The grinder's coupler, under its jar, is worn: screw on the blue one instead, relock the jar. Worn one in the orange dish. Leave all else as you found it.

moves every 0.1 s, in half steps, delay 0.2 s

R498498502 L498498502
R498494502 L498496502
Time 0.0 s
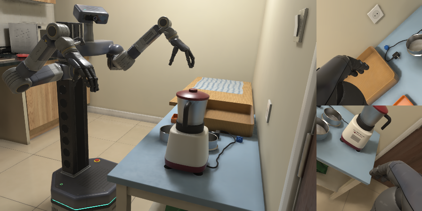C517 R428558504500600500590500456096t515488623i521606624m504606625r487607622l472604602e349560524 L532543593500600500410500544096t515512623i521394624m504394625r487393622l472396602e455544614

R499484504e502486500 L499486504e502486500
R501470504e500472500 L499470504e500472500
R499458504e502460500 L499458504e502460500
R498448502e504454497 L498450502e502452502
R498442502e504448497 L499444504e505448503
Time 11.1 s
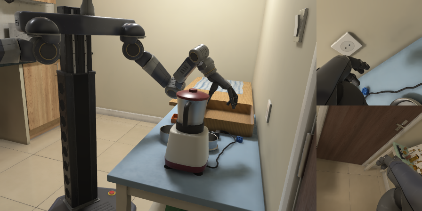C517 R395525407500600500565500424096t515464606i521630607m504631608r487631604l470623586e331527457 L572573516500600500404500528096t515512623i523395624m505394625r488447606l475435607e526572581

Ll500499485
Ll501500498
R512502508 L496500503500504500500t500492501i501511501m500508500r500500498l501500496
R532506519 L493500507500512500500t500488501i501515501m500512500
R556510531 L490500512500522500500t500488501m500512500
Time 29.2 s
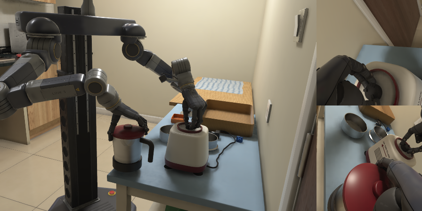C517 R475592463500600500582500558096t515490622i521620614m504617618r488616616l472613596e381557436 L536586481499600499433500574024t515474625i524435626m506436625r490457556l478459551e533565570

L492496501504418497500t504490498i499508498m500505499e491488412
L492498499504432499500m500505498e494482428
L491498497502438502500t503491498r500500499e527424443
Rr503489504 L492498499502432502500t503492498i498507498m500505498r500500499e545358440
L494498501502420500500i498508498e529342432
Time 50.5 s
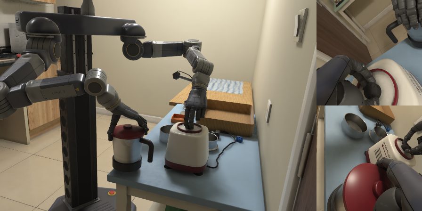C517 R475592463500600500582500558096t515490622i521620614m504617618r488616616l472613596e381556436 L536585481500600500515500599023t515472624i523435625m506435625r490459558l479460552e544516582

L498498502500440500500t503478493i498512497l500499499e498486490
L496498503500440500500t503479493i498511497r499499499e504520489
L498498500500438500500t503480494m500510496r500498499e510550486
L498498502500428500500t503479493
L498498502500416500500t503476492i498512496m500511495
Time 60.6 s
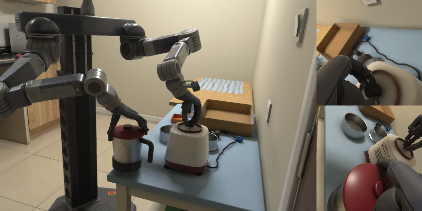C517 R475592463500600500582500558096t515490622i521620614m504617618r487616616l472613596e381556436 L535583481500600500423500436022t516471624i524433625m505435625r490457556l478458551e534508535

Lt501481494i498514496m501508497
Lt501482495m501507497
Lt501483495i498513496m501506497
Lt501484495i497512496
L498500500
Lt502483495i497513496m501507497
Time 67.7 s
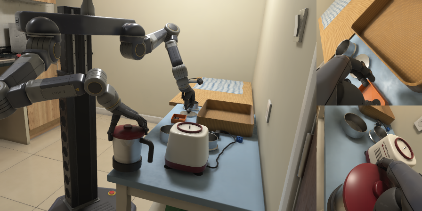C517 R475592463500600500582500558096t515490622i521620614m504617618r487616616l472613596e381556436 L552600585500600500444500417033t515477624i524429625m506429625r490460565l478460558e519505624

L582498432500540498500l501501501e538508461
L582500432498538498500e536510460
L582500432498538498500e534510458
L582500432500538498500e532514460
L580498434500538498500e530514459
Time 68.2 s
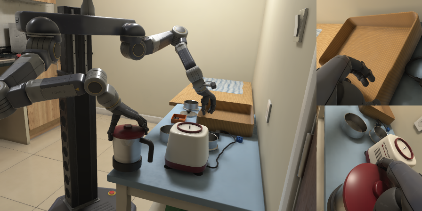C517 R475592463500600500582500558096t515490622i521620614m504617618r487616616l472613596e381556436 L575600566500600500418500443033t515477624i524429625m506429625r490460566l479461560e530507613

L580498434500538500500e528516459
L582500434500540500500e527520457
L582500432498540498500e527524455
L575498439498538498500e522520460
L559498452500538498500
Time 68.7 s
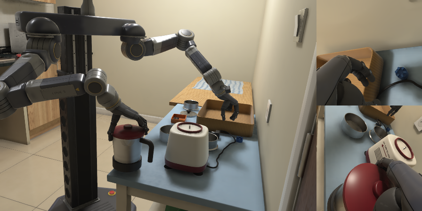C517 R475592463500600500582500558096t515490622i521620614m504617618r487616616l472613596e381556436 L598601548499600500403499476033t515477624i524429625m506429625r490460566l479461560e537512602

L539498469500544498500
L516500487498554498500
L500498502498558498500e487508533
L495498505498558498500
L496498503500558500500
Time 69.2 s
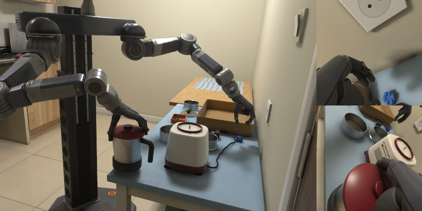C517 R475592463500600500582500558096t515490622i521620614m504617618r487616616l472613596e381556436 L608601540499600500402499521033t515477624i524429625m506429625r490460566l479461560e538516602

L498498500500558500500
L498498500500558498500
L498498502500558498500
L498496500500558498500e488588504
L496498501500560500500
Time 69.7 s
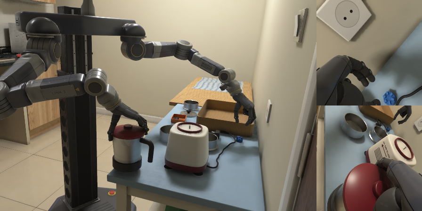C517 R475592463500600500582500558096t515490622i521620614m504617618r487616616l472613596e381556436 L608601540500600500427500568033t515477624i524429625m506429625r490460566l479461560e534528610

L494500503502564500500
L498510500502560498500
L498530500500548498500
L496544501500538500500
L498544500500532500500
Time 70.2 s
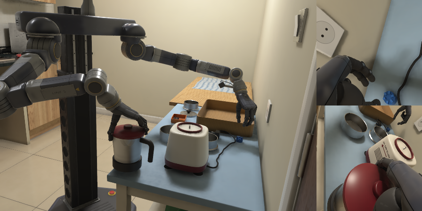C517 R475592463500600500582500558096t515490622i521620614m504617618r487616616l472613596e381556436 L608604540500600500471500596033t515477624i524429625m506429625r490460566l479461560e536542602

L498532500500522498500
L496514501500510498500
hold
L496496501502500500500
hold
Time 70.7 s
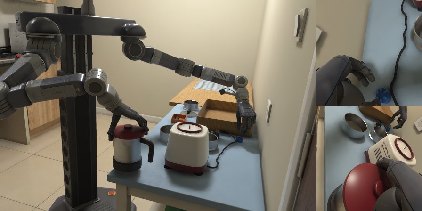C517 R475592463500600500582500558096t515490622i521620614m504617618r487616616l472613596e381556436 L608611540500600499487501599033t515477624i524429625m506429625r490460566l479461560e538546595

hold
hold
hold
L496496499
hold
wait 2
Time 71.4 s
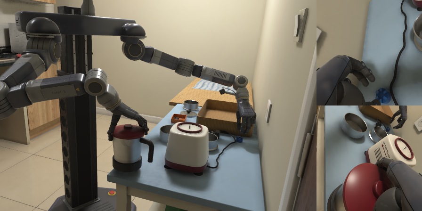C517 R475592463500600500582500558096t515490622i521620614m504617618r487616616l472613596e381556436 L608611540500600500487500599033t515477624i524429625m506429625r490460566l479461560e538546595

L498520502t500507500i500494500m500493500
L499540504
L499544504
L498536502
L498526500
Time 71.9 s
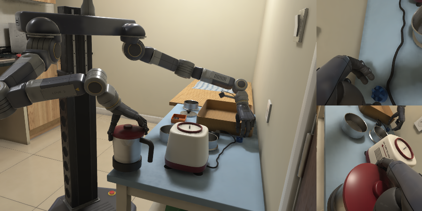C517 R475592463500600500582500558096t515490622i521620614m504617618r487616616l472613596e381556436 L608618541500600500487500599045t515483624i524424625m506423625r490460566l479461560e538549591

L496518501
L496508501
hold
hold
Lt500495500i500504500m500504500
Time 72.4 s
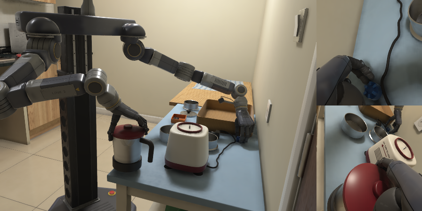C517 R475592463500600500582500558096t515490622i521620614m504617618r487616616l472613596e381556436 L608623541500600500487500599046t515484624i524423625m506423625r490460566l479461560e538551589

Lt500487500i500512500m500512500
Li500512500
Lt500498500i499501500m500501500
Lt501493498i499503499m500502499r500500499l500500499
Lt502485496i499506498m500505498r500500497l500500497
L496494501t502481494i499511497m500509497l501500497
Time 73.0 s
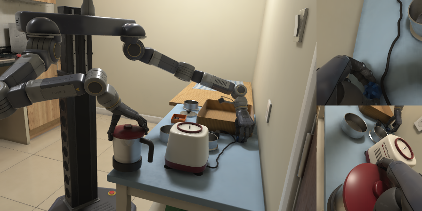C517 R475592463500600500582500558096t515490622i521620614m504617618r487616616l472613596e381556436 L608623541500600500487500599028t515474624i524431625m506431625r490460566l479461559e538551589

L496484501t501483495m500509497r500500497
L498470500m500509497r500500497l501499497e504482510
L496454501i498510497
L491442497t501483495m500509497r500500497l500500498
L477430486r500500497l500500498
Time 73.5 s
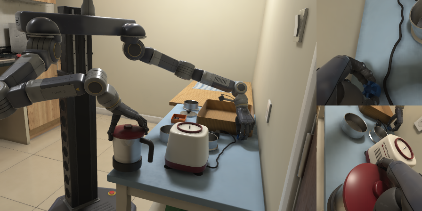C517 R475592463500600500582500558096t515490622i521620614m504617618r487616616l472613596e381556436 L608617540500600500487500599023t515471624i524433625m506432625r490460561l479460555e538548592

L461422470500498500500t502482495m500509497l500500498e493468546
L446424458500488500500r500499498l500499498e487462555
L437430452500476500500
L430442445498466500500
L423450442498462500500t501482494i499510498r499499499l500499499
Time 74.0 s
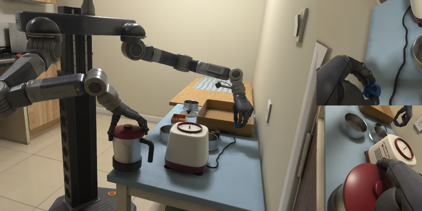C517 R475592463500600500582500558096t515490622i521620614m504617618r487616616l472613596e381556436 L598598532500600501478499598023t515471624i523433625m506433625r491459558l479460552e535539606

L421456438498462502500e501432516
L421458438498462502500e508418501
L419458438498460502500r500499499e513426482
L418458437498460500500e517436467
L420460436500460500500e522444452
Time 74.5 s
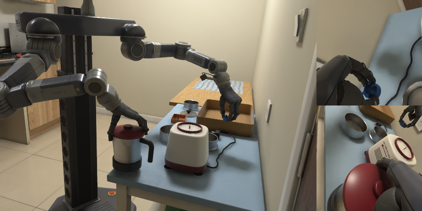C517 R475592463500600500582500558096t515490622i521620614m504617618r487616616l472613596e381556436 L577587516500600500445500584023t515471624i524434625m506432625r490458557l478459551e534522610

L421466438500460502500e526460437
L423474440498460502500e528476422
L425482439498460500500e528484412
L425492441500460500500e527494396
L426500443500460500500e521502385
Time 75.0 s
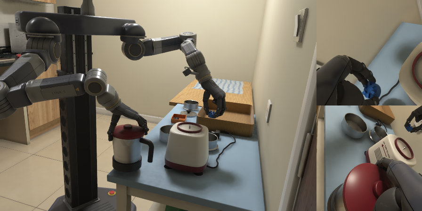C517 R475592463500600500582500558096t515490622i521620614m504617618r487616616l472613596e381556436 L557579498500600500419500559023t515471624i524434625m506432625r490458556l478459551e541512592

L428506443500460500500e515508380
L430508447500462500500e504512378
L440506455500466500500e494508391
L454504467500474500500
L475500484500486502500
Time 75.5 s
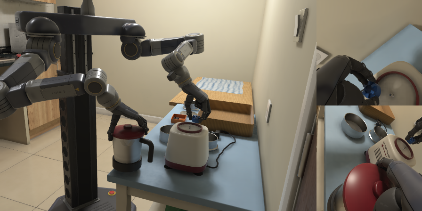C517 R475592463500600500582500558096t515490622i521620614m504617618r487616616l472613596e381556436 L538580483500600500404500527023t515471624i524434625m506432625r490458556l478459551e544513561

hold
L499500504500498500500
hold
hold
hold
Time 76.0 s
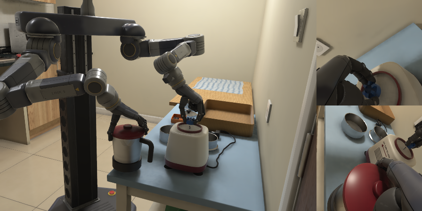C517 R475592463500600500582500558096t515490622i521620614m504617618r487616616l472613596e381556436 L535581481500600500402500520023t515471624i524434625m506432625r490458556l478459551e543514556

hold
L500498502
L502500502
hold
hold
hold
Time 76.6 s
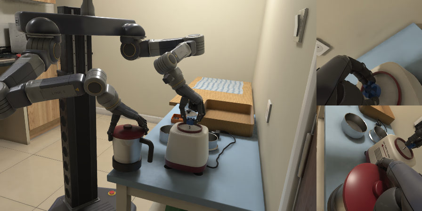C517 R475592463500600500582500558096t515490622i521620614m504617618r487616616l472613596e381556436 L536581481500600500402500520023t515471624i524434625m506432625r490458556l478459551e543514556

L496500503
L494504501
L494506501
L496504503
L498504502
L500506502
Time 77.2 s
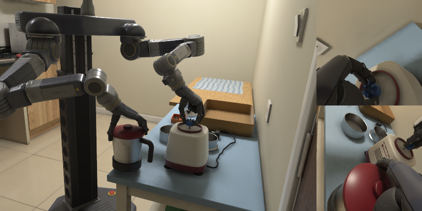C517 R475592463500600500582500558096t515490622i521620614m504617618r487616616l472613596e381556436 L535582481500600500402500520023t515471624i524434625m506432625r490458556l478459551e543515555

L498508502t503482494m499510496r500499500
L498508502
hold
hold
hold
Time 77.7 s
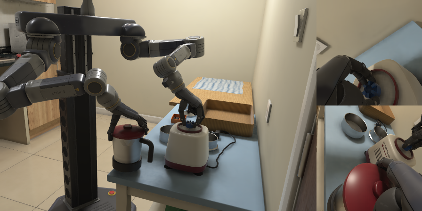C517 R475592463500600500582500558096t515490622i521620614m504617618r487616616l472613596e381556436 L535584481500600500402500520023t516471624i524433625m506433624r490457556l478459551e543516555

L498504502t502472489i498516494m500514494
Rm501480504r503490503 L498508502500502500500t504463483i497521492m500519492
L498506502500510500500t504462482
L498500502498520500500t504461481i497520493m499519492
L498500502500536500500t504462482e506492534
L498502502500554500500t503464484i498518494m499517493
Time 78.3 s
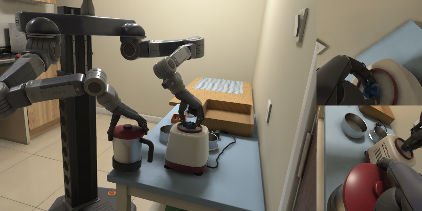C517 R475592463500600500582500558096t515490622i521620614m504617618r488616616l472613596e381556436 L535585481500600500403500525022t516471624i524435625m506434624r490457556l478459551e544517558

L498502502500576502500t502466485i498517494m501516494e507488578
L498502502500594502500t502469487i498515495m501514495
L498502502500592500500t501472489i497514496m501513495e495478570
L498502502500578500500t501473490i498513496m500512495l500499500
L498502502500570502500t501476491i498512496m500511496e495488533
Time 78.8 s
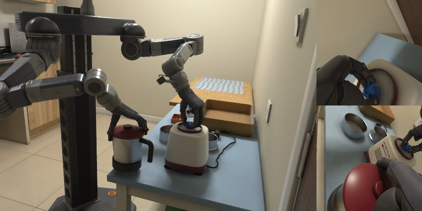C517 R475592463500600500582500558096t515490622i521620614m504617618r488616616l472613596e381556436 L535585481500600501438500579022t516471624i524435625m506434624r490457556l478459551e544512576

L498502500500566502500t501477492i498512497
L498502500498564502500i498511497
Rr503489504 L498502502498562502500t501474491e504544510
L498502500500566500500i498511496
L498502500500572500500
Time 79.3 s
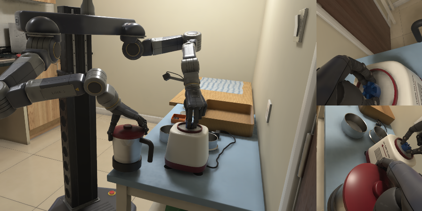C517 R475592463500600500582500558096t515490622i521620614m504617618r488616616l472613596e381556436 L535585481500600500497500600022t515472624i524435625m506434624r490457556l478458551e544515583

Rr503491503 L498502500500578502500e505566469
L498502500500590502500t502472490i498512496m500512496
L498502500500602500500t502470489i498514496m499513496e502540416
L496502501500608500500
L496502501502608500500e491500386
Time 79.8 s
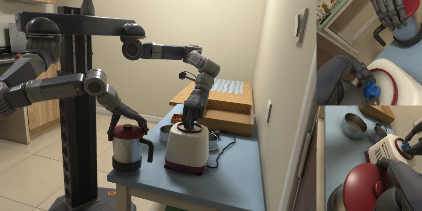C517 R475592463500600500582500558096t515490622i521620614m504617618r488616616l472613596e381556436 L536585481500600500565500576022t515472624i524435625m506434624r490457556l478458551e545530573

L496502501502596500500t501472490i498513496m500512495
L496502501502578500500t501474490i498512496
L496502501502550502500t501475491m501511496
hold
hold
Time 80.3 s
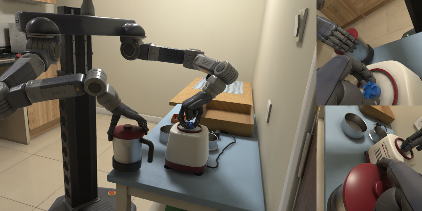C517 R475592463500600500582500558096t515490622i521620614m504617618r488616616l472613596e381556436 L536585481500600499600500502022t516472624i524435625m505434624r490457556l478458551e542530550

Li498511497
hold
Lt500476492m499510497e497514492
Le495524495
Lt500486496i499506498m500506498
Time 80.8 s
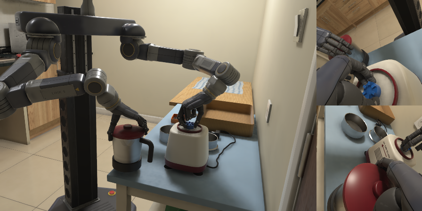C517 R475592463500600500582500558096t515490622i521620614m504617618r488616616l472613596e381556436 L536585481500600500600500497022t516472624i524435625m506434624r490457556l478458551e542531549

L494502501500498498500t500499500i500501500m501501500
L494502501500496498500t500501500i500499500m501499500
L496500501502490500500t500502500i500497500m500497500
L498500502502482502500t500502500i500496500m500496500
L496500503500476500500t500507500i500492500m500493500r500501502l500501501
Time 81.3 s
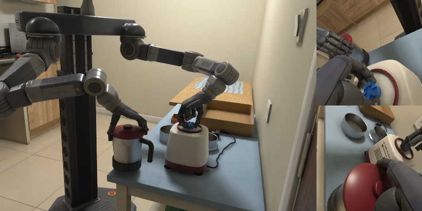C517 R475592463500600500582500558096t515490622i521620614m504617618r488616616l472613596e381556436 L536586481500600500600500501027t515475624i525434625m507432625r490457556l478458551e542533550

L496498503500466500500t500508499i500492500r500502503l500502503
L498496502500452500500t500505500r500503505l501502506
L498498502500436500500i499498500r500501506l501501503
L498498502500420500500l500500502
L498498502500410500500m500499500r500500504l500500502e502508587
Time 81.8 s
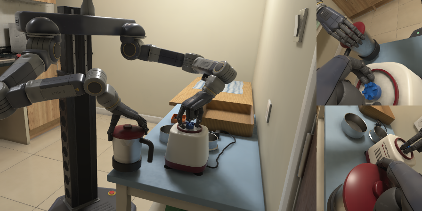C517 R475592463500600500582500558096t515490622i521620614m504617618r488616616l472613596e381556436 L536586481500600500592500540042t515482624i524425625m507426625r490460561l478460556e543537562

L498498502500402500500
L496498503500402500500m499499501e498482575
L496498503498412500500r500500501l500500501
L498496500498420500500l500500501
L498496498498424500500e504436512
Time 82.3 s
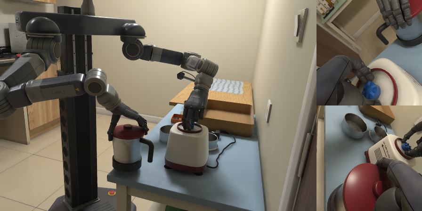C517 R475592463500600500582500558096t515490622i521620614m504617618r488616616l472613596e381556436 L536586482500600501530499596043t515482624i524425625m506424625r490460565l478460558e543534583

L496498501500426500500
L496500503500428502500l501501501
L496498501500426502500
L498498500500420500500
L500496500500414498500
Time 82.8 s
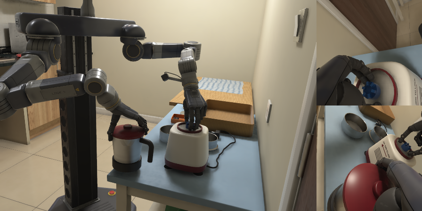C517 R475592463500600500582500558096t515490622i521620614m504617618r488616616l472613596e381557435 L535586482499600501462499592042t515482624i524425625m506424626r490460566l479461559e544523582

L500498500500404498500e504510412
L500498500500396500500
L498498500500392500500e490512388
L498500500502390500500
Re502500502 L498500502502390500500e472500391
